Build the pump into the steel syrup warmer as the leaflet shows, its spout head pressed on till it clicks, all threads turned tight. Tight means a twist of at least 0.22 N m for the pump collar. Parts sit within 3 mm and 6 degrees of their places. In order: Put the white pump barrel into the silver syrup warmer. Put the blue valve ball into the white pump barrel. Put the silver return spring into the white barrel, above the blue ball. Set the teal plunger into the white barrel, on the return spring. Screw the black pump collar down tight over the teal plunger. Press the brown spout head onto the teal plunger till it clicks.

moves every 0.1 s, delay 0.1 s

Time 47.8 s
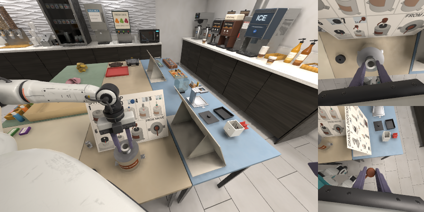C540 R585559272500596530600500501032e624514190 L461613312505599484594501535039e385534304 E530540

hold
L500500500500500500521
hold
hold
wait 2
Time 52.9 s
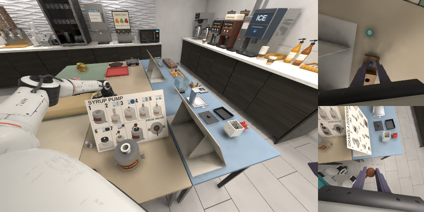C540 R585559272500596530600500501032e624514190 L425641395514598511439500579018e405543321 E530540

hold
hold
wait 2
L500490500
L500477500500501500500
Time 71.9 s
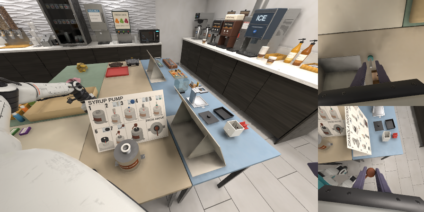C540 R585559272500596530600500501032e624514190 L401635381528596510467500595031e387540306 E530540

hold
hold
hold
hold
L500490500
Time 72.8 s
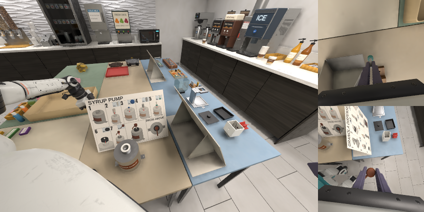C540 R585559272500596530600500501032e624514190 L398623375527596507481498598009e380538297 E530540

L481464454499530502500
L488467448499533503500
L499472445499535503500
L516480446498535502500e490509473
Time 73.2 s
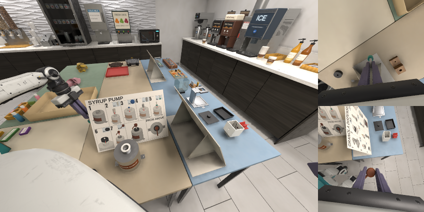C540 R585559272500596530600500501032e624514190 L394609353523597496528497596009e372540281 E530540

L531489448497533502500e494509481
L541496453496531501500
L547499457496529500500
L551498461497528500500
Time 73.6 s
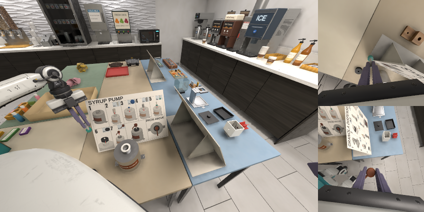C540 R585559272500596530600500501032e624514190 L410606333515597483568502573009e370542275 E530540

L554495465497528499500
L556491469497528498500
L557489473497527498500
L557487477497527498500
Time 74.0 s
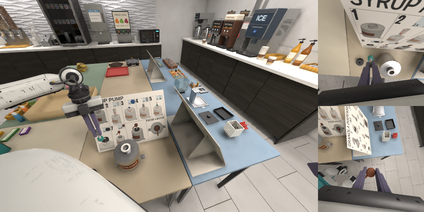C540 R585559272500596530600500501032e624514190 L433602320507597477592503539009e373539285 E530540

L557485480496527498500
L554487483496524498500
L547491485497521497500e533487540
L531502490498514497500e523491525
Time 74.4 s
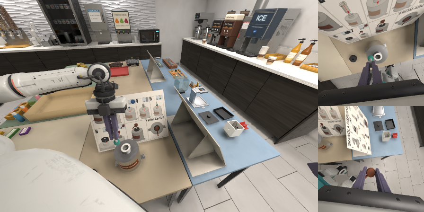C540 R585560272500596530600500501032e624514190 L456597313500596471600502504009e386534305 E530540

L515511495499507498500
L505510498
hold
L501500499
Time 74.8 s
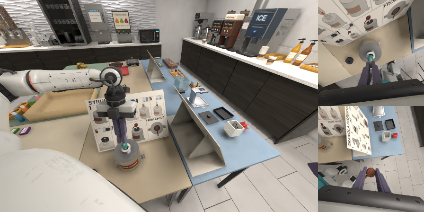C540 R585559272500596530600500501032e624514190 L460600312499596471600500498009e389533308 E530540

hold
hold
hold
L500506500
L500511501
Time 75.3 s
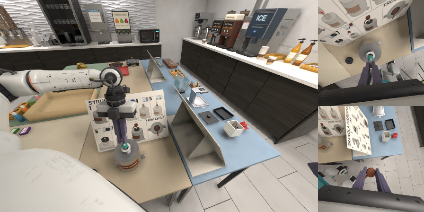C540 R585559272500595530600500501032e624514190 L460600312500596471600500498009e389533308 E530540

L500512501
L500510500
L500510500
L500509500
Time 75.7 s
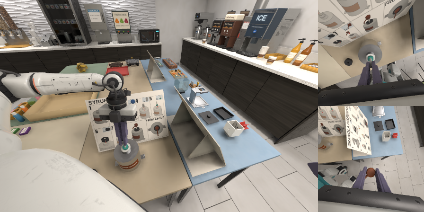C540 R585559272500596530600500501032e624514190 L460605312499596471600500498009e389534309 E530540

L500505500
hold
hold
L500500500500499500519
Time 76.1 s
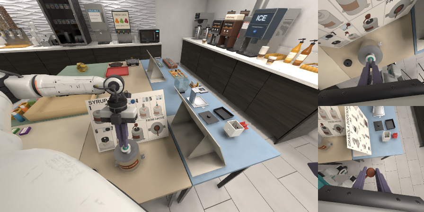C540 R585559272500596530600500501032e624514190 L460607312499596471600500498009e389535309 E530540

hold
hold
hold
hold
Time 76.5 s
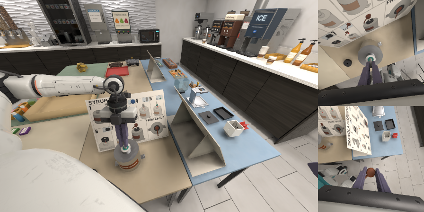C540 R585559272500596530600500501032e624514190 L460607312500596471600500499027e389535309 E530540

hold
L500499500
L500491500
L500482500500499501540
L499479501501492502540
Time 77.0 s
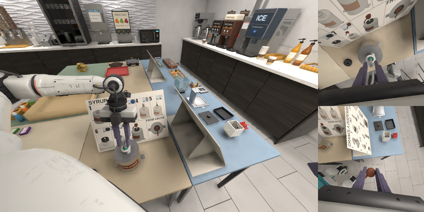C540 R585559272500596530600500501032e624514190 L460604312500596471600500499038e389534308 E530540

L499480502503484504531
L498486502505476506500
L498492503505471507500
L497496503505468507500
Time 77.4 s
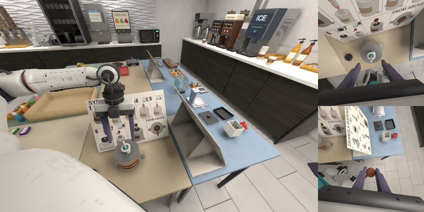C540 R585559272500596530600500501032e624514190 L459597313500597476596506527080e387533306 E530540

L497496503506468507500
L498495503506468506500
L498495503506468505500
L497495503505467504500
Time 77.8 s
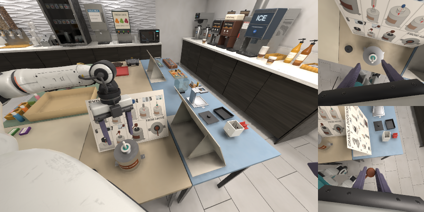C540 R585559272500596530600500501032e624514190 L458595314501599485571510570080e385533304 E530540

L497495503505467504500
L497496503506468503500
L498496503506468503500
L498495503505471502500
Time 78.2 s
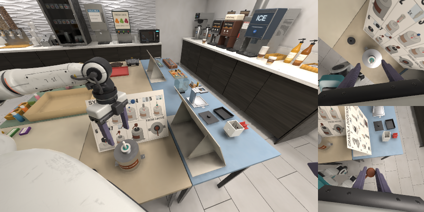C540 R585559272500596530600500501032e624514190 L457593315501600494529506596080e384534302 E530540

L498496502504475501500
L498497502503481501500
L499498501502488501500
L500499501501495500500
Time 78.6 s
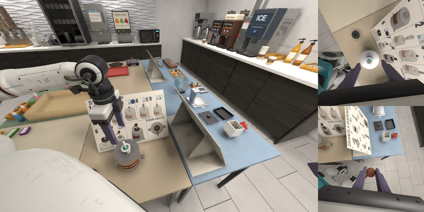C540 R585559272500596530600500501032e624514190 L456591316500600500495500600080e383534302 E530540

L500500500
L499500500500500500500
hold
B500500501
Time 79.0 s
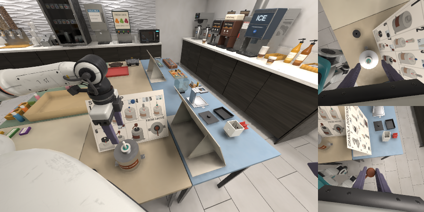C540 R585559272500596530600500501032e624514190 L456591316500600500492500600080e383534302 E530540

B500500509
B500500523
B500500539
R499500501 L499501500 B500500553
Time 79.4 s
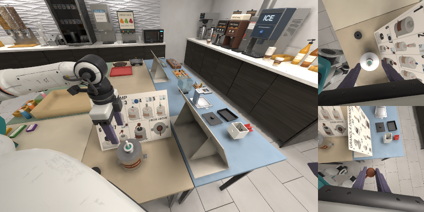C540 R585559272499595530600500501032e624515190 L456591316500600500492500600080e383534302 E530540

B500500562
R499500501 B500500567
B500500568
B500500565
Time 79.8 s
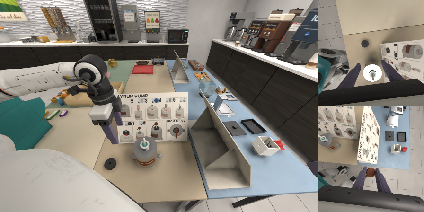C540 R585559272500596529600500501032e624514190 L456591316500600500492500600080e383534301 E530540

B500500558
B500500546
B500500532
R501500499 B500500516
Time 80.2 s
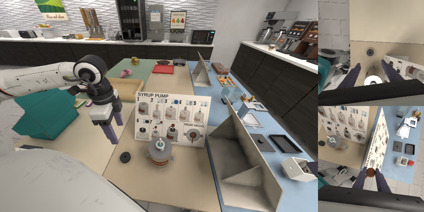C540 R585559272500596529600500501032e624514190 L456591316500600500492500600080e383534301 E530540

R501500498 L501500500
hold
hold
L500500500
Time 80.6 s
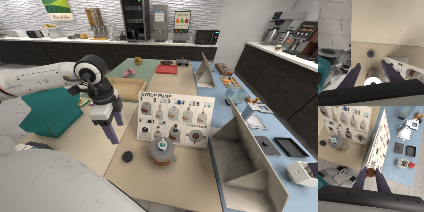C540 R585559272500595530600500501032e624515190 L456591316500600500492500600080e383534302 E530540

hold
hold
L500506500500495500500
L500512500500488500500
L500520499500480500500
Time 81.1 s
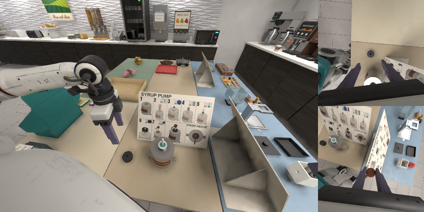C540 R585559272500595530600500501032e624515190 L456593316500600500487500599080e383534302 E530540

L500526499500473500500
L499531499500469500500
L499533499500467499500
L500534499501466499500
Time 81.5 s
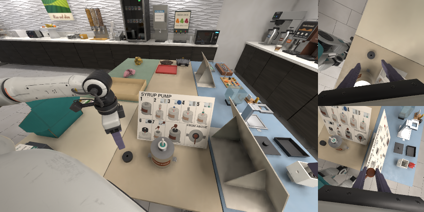C540 R585559272500595530600500501032e624515190 L456605316499600500448500585080e382536301 E530540

L500534499501465500500
L500534499500465500500
L500534499500466500500
L500534499501470500500
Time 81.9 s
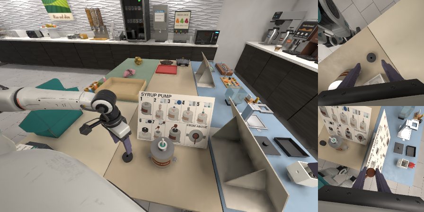C540 R585559272500595530600500501032e624515190 L456620316500600499412500547080e384539303 E530540

L500533499501476499500
L499528500500486499500
L500520500500494500500
L500510500
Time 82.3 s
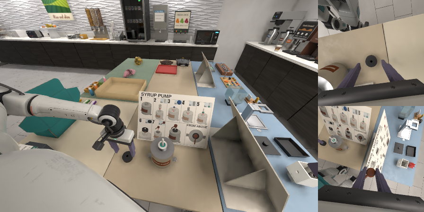C540 R585559272500595530600500501032e624515190 L455634315500600500402500519080e386541305 E530540

hold
hold
hold
L501506502e503499504
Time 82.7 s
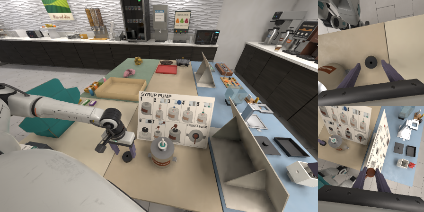C540 R585559272500595530600500501032e624515190 L455635315500600500402500518080e386541305 E530540

L501513503e505500506
L500517503e505501506
L500517501
L500515500
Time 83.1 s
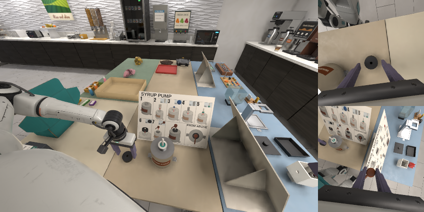C540 R585559272500595530600500501032e624514190 L456641316500600500402500518080e389542308 E530540

L500512500
L500507500
hold
hold
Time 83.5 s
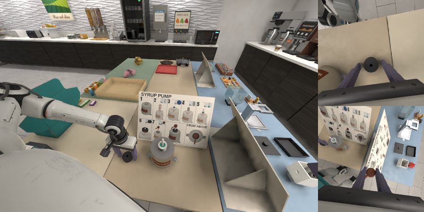C540 R585560272500596530600500501032e624515190 L456645316500600500402500518080e390543309 E530540

L500500500500500500460
L500500500500500500460
L500500500500500500460
L500500499500500500460
L500500500500500500460
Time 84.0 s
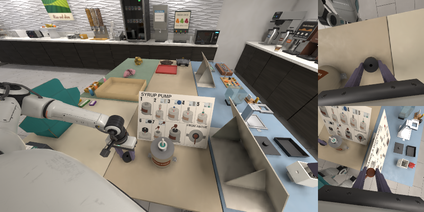C540 R585560272500596530600500501032e624515190 L456645316500600500402500518055e390543309 E530540

L500500500500500500490
L500500500500500500490
L500500500500500500490
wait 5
L500489500
L502478500500499500500
L514468500500491500500
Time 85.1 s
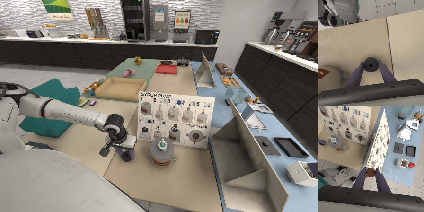C540 R585560272500596530600500501032e624515190 L456641316500600500402500518055e388542307 E530540

L527462500500483500500
L538458500500476500500
L544457499499472500500
L546457500499472500500e540487530
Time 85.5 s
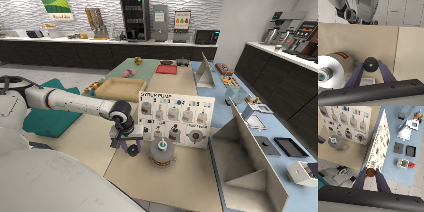C540 R585560272500596530600500501032e624515190 L471623316500600500401500484055e398540316 E530540

L546457500500471500500e543484527
L545457500500471500500e544483523
Re500501500 L545457499500471500500e544481518
L542461499500473499500e542479513
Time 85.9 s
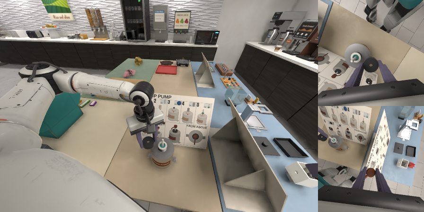C540 R585560272500596530600500501032e624515190 L491604316500600500417500444055e417532326 E530540

L537467499500476499500e535484509
L525485500499484499500e525491505
L513505500499492500500e513499503
L505508501500497500500e504505502
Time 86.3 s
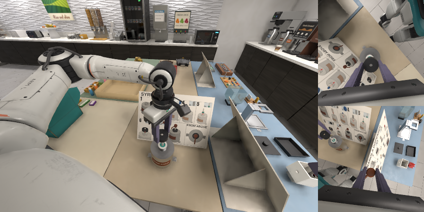C540 R585559272500596530600500501032e624514190 L503596316500600499434500425055e428527329 E530540

Le501503501
hold
hold
L500509501
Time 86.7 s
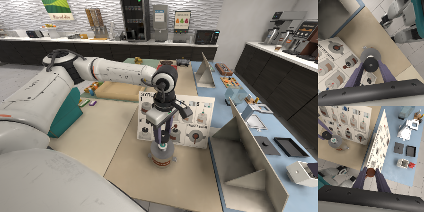C540 R585560272500595530600500501032e624515190 L503597316500600500434500424055e429528330 E530540

L499517502500499500500
L499518501
L500517501
L500518500
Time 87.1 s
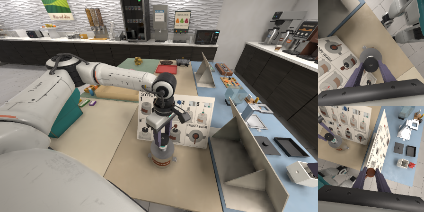C540 R585560272500596530600500501032e624515190 L503605317500600500435500424055e429532330 E530540

L500519500
L500517500
L500514500
L500511500
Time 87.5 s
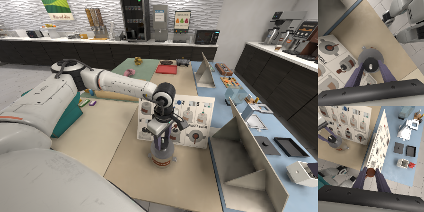C540 R585560272500596530600500501032e624515190 L503612317500600500435500424055e429535330 E530540

L500508500
L500504500
hold
hold
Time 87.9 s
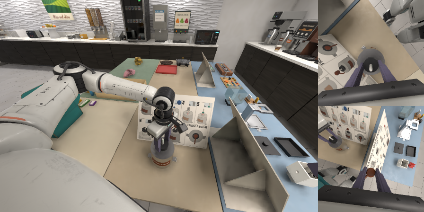C540 R585560272500596530600500501032e624515190 L503614317500600500435500424055e429536330 E530540

L500501500500523499500
L500501500500546499500e501496499
L500501500501554499500
L500501499501555499500
